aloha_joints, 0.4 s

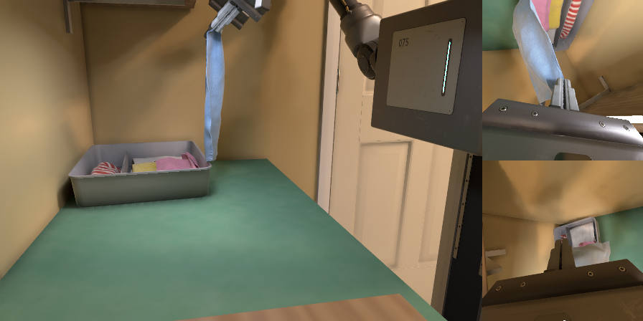R joints 159 35 -137 116 -79 3 61, 532 -416 417, 57 -43 -70, -81 -16 -56, 2. L joints 131 -4 -93 92 -53 -6 108, 529 -189 416, 58 -56 -60, 79 22 57, 2. Torso joints 636. Base. Camera 617 674 301, -16 -96 -24, -99 16 0
[2.284, -0.068, -1.624, 1.598, -0.931, -0.101, 1.882, 0.02, 2.782, 0.607, -2.390, 2.018, -1.376, 0.049, 1.063, 0.02, 0.636, 0.000, 0.000, 0.000]

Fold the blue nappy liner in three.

[2.284, -0.069, -1.624, 1.599, -0.931, -0.103, 1.883, 0.00, 2.782, 0.608, -2.390, 2.020, -1.376, 0.048, 1.064, 0.00, 0.636, 0.000, 0.000, 0.000]
